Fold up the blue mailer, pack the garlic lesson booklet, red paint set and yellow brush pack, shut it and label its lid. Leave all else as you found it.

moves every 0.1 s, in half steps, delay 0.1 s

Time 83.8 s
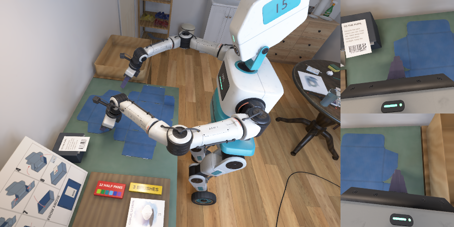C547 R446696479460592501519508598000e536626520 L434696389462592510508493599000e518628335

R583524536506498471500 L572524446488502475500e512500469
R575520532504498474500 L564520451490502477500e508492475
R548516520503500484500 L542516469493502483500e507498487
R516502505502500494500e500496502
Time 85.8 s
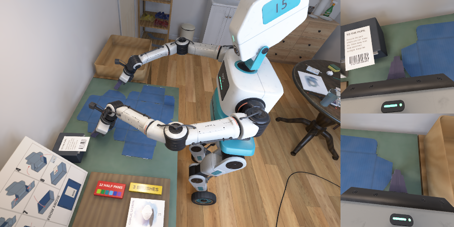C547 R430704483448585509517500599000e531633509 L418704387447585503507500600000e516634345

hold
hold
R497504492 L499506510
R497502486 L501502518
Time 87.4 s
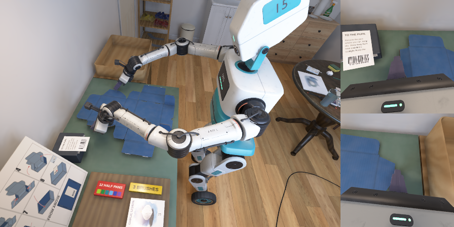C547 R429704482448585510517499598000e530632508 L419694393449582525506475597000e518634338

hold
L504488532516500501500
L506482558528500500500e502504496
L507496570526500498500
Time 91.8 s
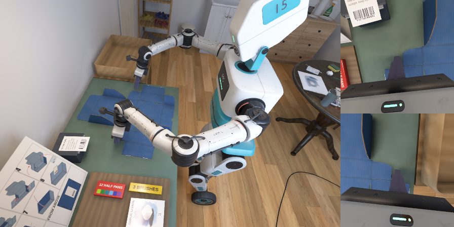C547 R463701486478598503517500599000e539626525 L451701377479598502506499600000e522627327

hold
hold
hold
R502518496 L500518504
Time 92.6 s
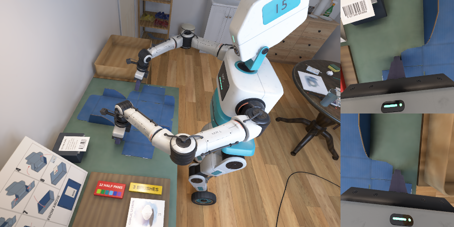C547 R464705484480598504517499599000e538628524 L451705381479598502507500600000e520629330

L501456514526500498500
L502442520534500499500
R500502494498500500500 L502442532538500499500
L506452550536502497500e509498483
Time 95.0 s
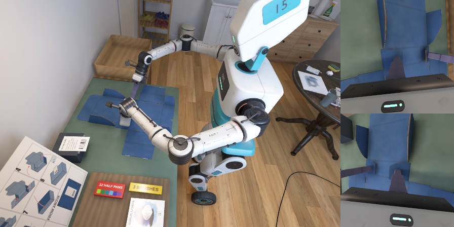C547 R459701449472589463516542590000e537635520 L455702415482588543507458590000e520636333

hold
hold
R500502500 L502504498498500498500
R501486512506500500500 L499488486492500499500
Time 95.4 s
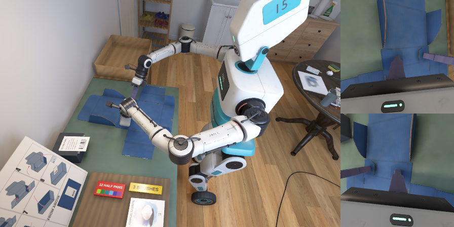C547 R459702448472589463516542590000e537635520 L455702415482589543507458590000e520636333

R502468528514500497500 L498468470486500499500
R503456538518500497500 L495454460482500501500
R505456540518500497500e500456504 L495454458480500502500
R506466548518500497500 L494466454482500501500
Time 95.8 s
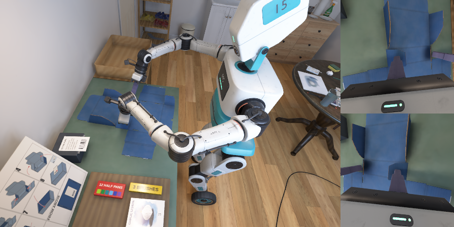C547 R460694455474593474516531594000e536628520 L454694408481593531507470595000e519629333

R506474556520500496500 L494476446482500501500
R506480558520500496500 L493482440482500499500
R504480554516500499500 L494482446482500501500
R503490534510500499500 L497488466488500501500
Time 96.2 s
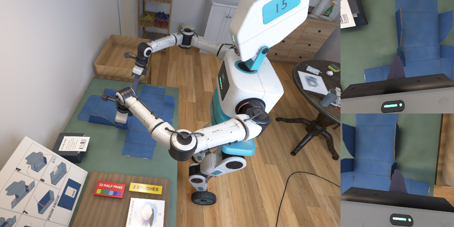C547 R462689467476596487517518597000e537623522 L453689396480596519507482598000e520625331

hold
hold
R500500500
hold
hold
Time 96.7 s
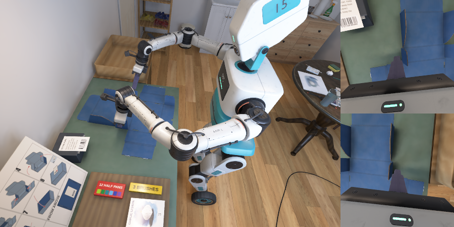C547 R462688469476596488517516597000e537623522 L453688394480597517507484599000e520624331

L500502500
hold
hold
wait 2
Re498514500
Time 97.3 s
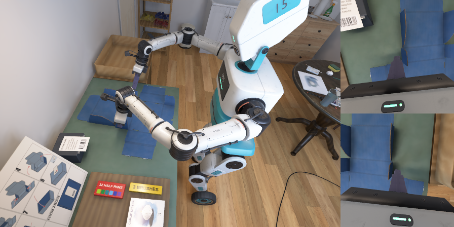C547 R462688469476596488517516597000e537623522 L453689394480597517507484599000e520624331

Re498522500
R500492500e498518498 L500494500500502500540e500490500
R502460500 L500464494498508500540e500480500
R507428491500500500500 L499440490496518500540e500472502
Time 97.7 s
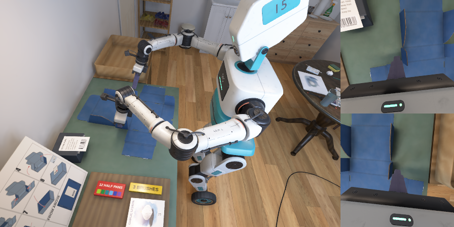C547 R462685469477597488517516597000e537625522 L453685394481597517510485598000e520622330

R526434472502500498500 L500456496496528500540
R542460451504498494500 L500480504494534498540
R551482438504498494500 L499492508492536499540
R559496435504500494500 L501494508492536501540
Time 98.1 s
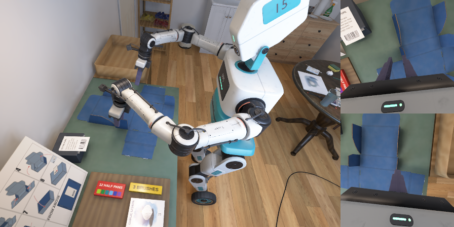C547 R470674459479597490517514598000e536620519 L453679394485597517533489594055e519619334

R561504433504498494500 L501496508494536500525
R561504431502498494500 L501498508494536500500
R561504431501498492500 L501500508494536498500
R561504433503498492500 L501500510494536498500
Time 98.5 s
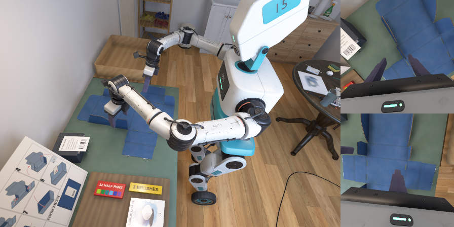C547 R483675444484598492516511598000e533619513 L453678396490598516558493581080e518619338

R561504433504498494500 L499502508492536501500
R561504431504498494500e485492457 L499502508492538501500
R561504431504498494500e484488449 L501502508494538500500
R559504433502498494500 L501502508494536500500
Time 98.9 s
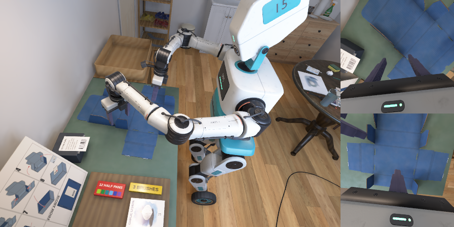C547 R497676429488599495515507599000e529617503 L453678398494599513578496562080e516619343

R561502433502498494500 L499502508492536501500
R561504431504498494500 L499502508492536501500
R561504431504498494500 L501502508494536500500
R561504433502498494500 L500504506494536500500e496490524
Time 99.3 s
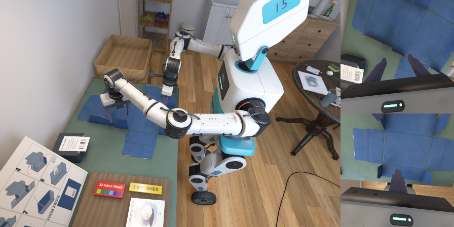C547 R510677414493600497514504599000e526617490 L453679399497600509592499538080e515619349

R561502433502498494500 L498506506494536500500
R559502431502498494500e500492428 L499504508492536501500
R559506431504498494500 L498508506492536499500
R553516438504498494500 L499510508494536500500
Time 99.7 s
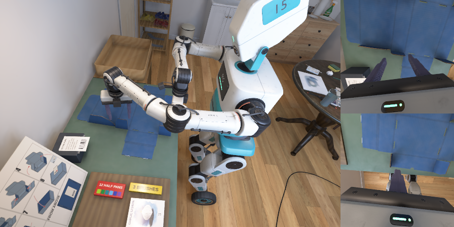C547 R523678399497600500513501599000e526616474 L453680401500600504599500511080e514618356

R531542454 L499518508494536500500
R508570473500500496500 L498532506494534500500
R485582491 L502564506496520500500
R474576500 L506584502498506500500
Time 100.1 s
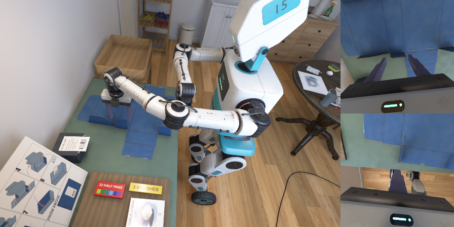C547 R526691392500600501513499599000e526623467 L453688403500600500599500488080e514622359

R474544502 L510556497
R480510504498500502500 L512516497
R482486501499500510500 L508498499
R476476502501500518500
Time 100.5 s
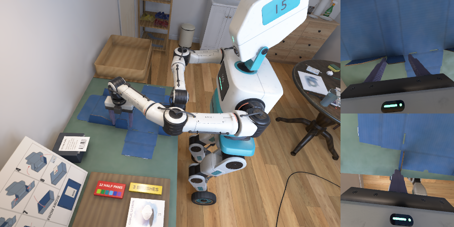C547 R521695393498600500512500599000e526626468 L455695402500600500599500488080e514626356

R466470503504500526500
R458468505504500532500
R448472508505500538500
R441480511505500538500
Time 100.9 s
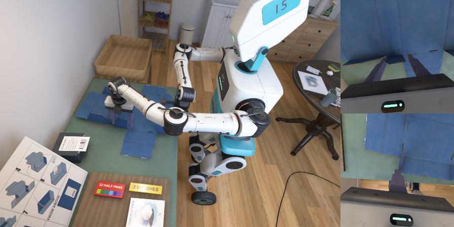C547 R514689393476597503512500599000e527619466 L454695402499600500599501488081e514626356

R446488508504500532500
R458494507502502526500
R464498505502502522500
R462500505504500522500
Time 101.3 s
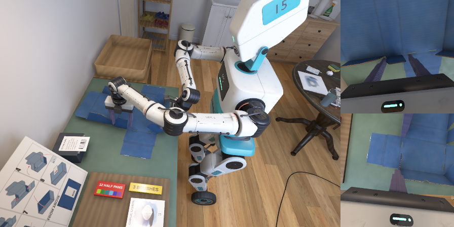C547 R505687395458591505513500599000e527616465 L454695402499600500599501488080e514626356

R460502507504500528500
R456504507505500536500
R464512507505500538500
R478518504505500534500 L506502500
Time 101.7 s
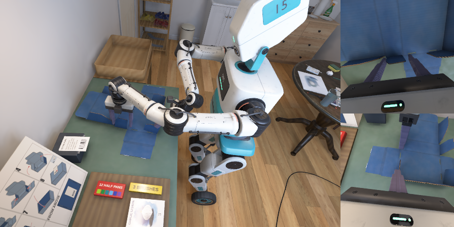C547 R497686396437577508512500599000e528614462 L454695402499600500599501488080e514626356

R492518503503500518500 L512492499
L522482498e503484482
R502518502 L534476497
L544474493
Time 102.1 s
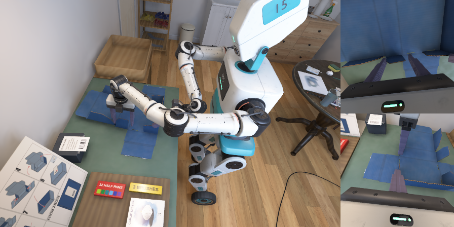C547 R496686396430571508512500599000e529614459 L458691402498600500599502488081e515623351

L552480492
L558488494
L562496493
L562504491499502490500
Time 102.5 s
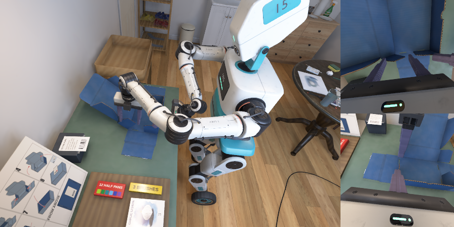C547 R496686396430571509512500599000e529614459 L468686401497600501599503488081e516621341

L558512492499500486500
L552522494497500482500e505504488
L546530492
L540538493
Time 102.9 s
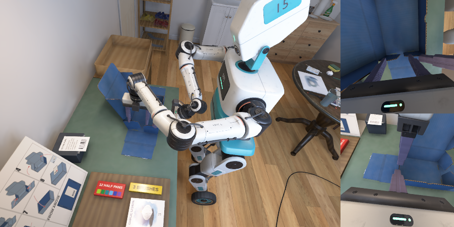C547 R496686396430571509512500599000e529614459 L477686400500600500599500488080e518620337

L528540494500500496500
L514540495500500498500
R500518502500500496500 L508534495498500494500
L506532496497500490500
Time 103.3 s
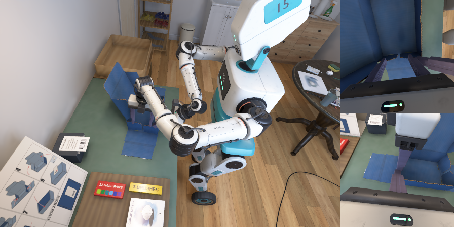C547 R496686396429570508512500599000e529614459 L480688399496600501599505488079e519621333

hold
hold
R519488511496500494500 L508532495497500490495
R536462523488500495500
R523452544478500498500 L508534495
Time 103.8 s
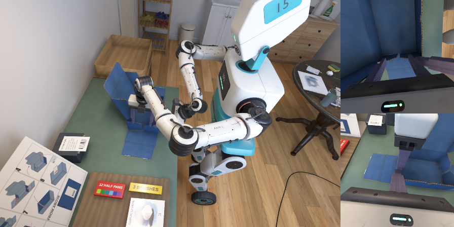C547 R499684397430572506512503599000e528612464 L480688399496600501599504488080e519621333

R497460560470500498500 L510532495
R483468569466500497500e496488637 L512532495
R481468570468500498500e509490638 L510530495
R471464564470500498500
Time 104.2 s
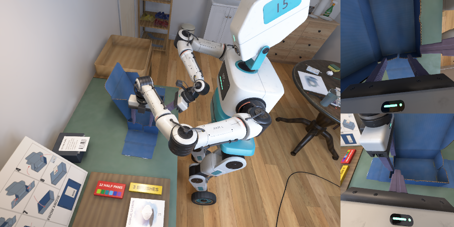C547 R499675410431571489512526596000e528609492 L481688399497600501599503488075e519621333

R456464558472500498500 L510530495
R435466541482498497500
R417466522490498497500e522496552
R409468511494500496500e512492523
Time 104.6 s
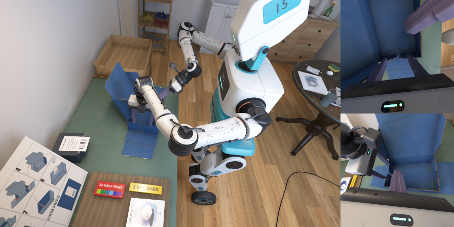C547 R488667421432569476511542590000e534610512 L481688399497600501599503488075e519621333

R406468509496500498500e507492513
R406468509496498498500
R408468509496498496500
R409468511496498496500
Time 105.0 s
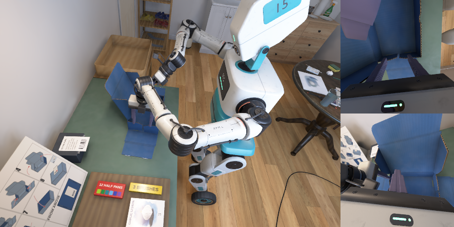C547 R468659424434570473511545589000e534609513 L481688399497600501599503488075e519621333

R410474509496498498500
R418508506500498496500e488510477
R430544503503496492500e483518467
R444568498509494489500
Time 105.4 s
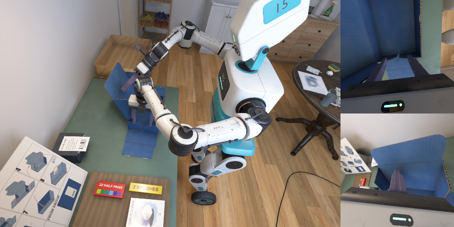C547 R450657426437572471511546588000e531611508 L481688399497600501599503488074e519621333

R456584495513496489500
R471592492515496487500 L510530495
R485596491515496487500
R500596494515498491500e489532461
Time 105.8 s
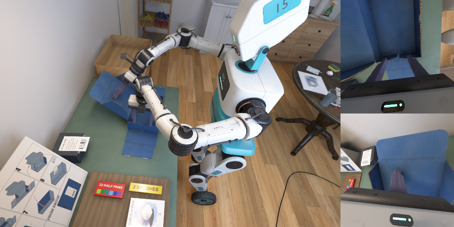C547 R442674425445580475511536592000e527619497 L481688399497600501599503488074e519621333

R512584497512500497500e494522480
R510516499500500500500
R508448505492500501500
R534434519498500494500
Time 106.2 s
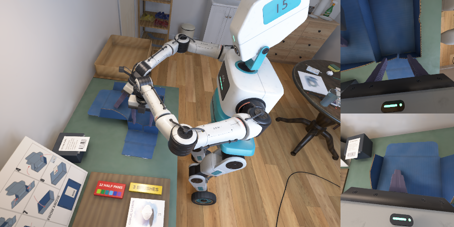C547 R443682425446581478511533594000e527619498 L481688399498600501599502488074e519622333

R567462533509498487500
R587486539515496483500e517462543
R596498543517496481500e519464541
R596502547519496481500
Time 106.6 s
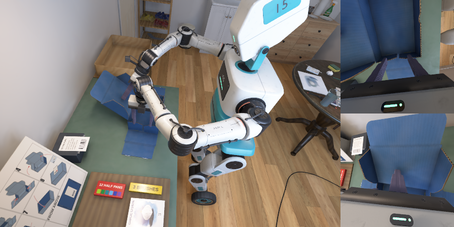C547 R458674432454587482512526596000e531611507 L481688399498600501599502488074e519622333

R592506553518496479500
R579508568516496475500
R563512585514498471500
R551514594512498469500e526496546
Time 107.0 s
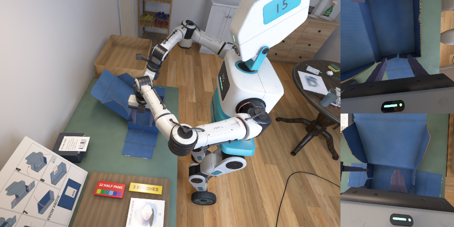C547 R477674445469595492512513598000e536609517 L481688399499600501599502488074e519622333

R548514597510498469500e528498546
R546512597508498469500e527504544
R542514597508498471500e525510540
R532520598508498477500e527512540
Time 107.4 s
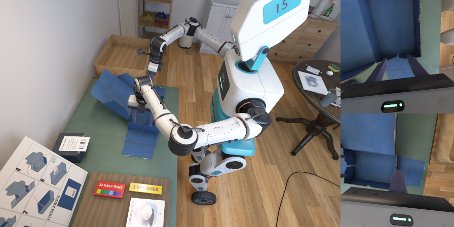C547 R487677466490599497513505599000e542610527 L481688399499600501599502488074e519622333

R521530597507500483500e531514542
R511538595e535518543
R503542592502500496500
R499548588
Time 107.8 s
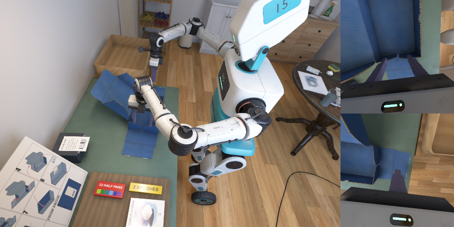C547 R492683487499600500512500599000e550614537 L481688399499600501599502488074e519622333

R496556581
R498574550
R498588520
R496572500e494522496
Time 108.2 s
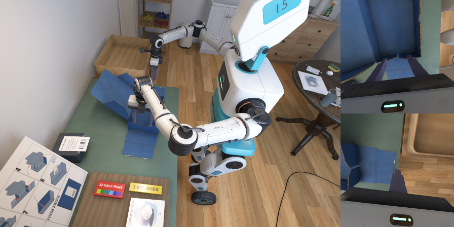C547 R492697501500600500512500599000e554621541 L481688399499600500599502488074e519622333

R495546490
R495520482
R496502478498500500500
R496482478488500501500
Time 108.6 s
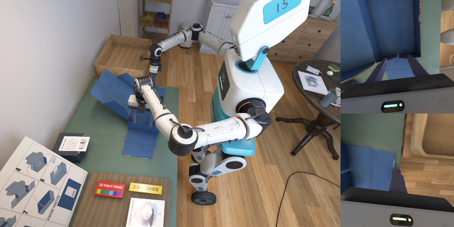C547 R492705499500600500512500599000e552623539 L481688399499600500599502488074e519622333

R497462486476500504500
R496452476468500504500
R496450468466500503500
R492456452466500503500
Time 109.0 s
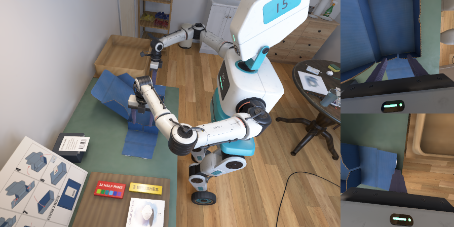C547 R491698496498599483512517598000e558623544 L481688399499600500599502488074e519622333

R494468450472500504500
R509486489496500502500
R523508538520500496500e513482507
R520542553528500496500
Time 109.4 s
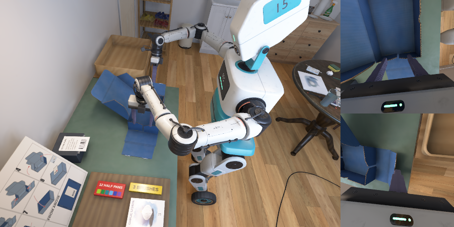C547 R492692493496597474512526596000e561621546 L481688399499600500599501488073e519622333

R509572539526500496500
R500564506510500497500
R494532478490500501500
R493490466476500504500
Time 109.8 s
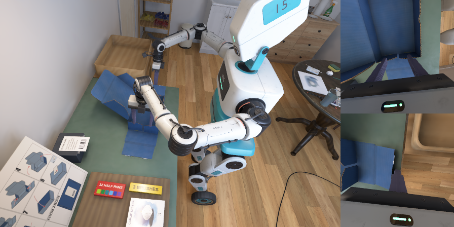C547 R495704498498599486512514598000e559624545 L481688399499600500599501488074e519622333

R493456466468500504500
R492440452462500505500
R491438440462500505500
R491438431462500505500
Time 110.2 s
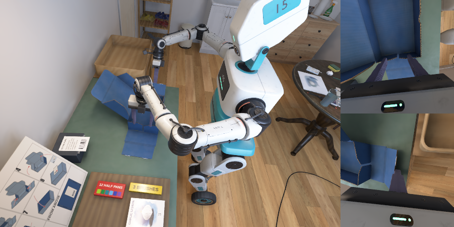C547 R493695490495593463512538592000e564625548 L481688399499600500599501488074e519622334

R491446431464500503500e504498504
R494468454478500502500e502498500
R496488480
R498500494498500500500
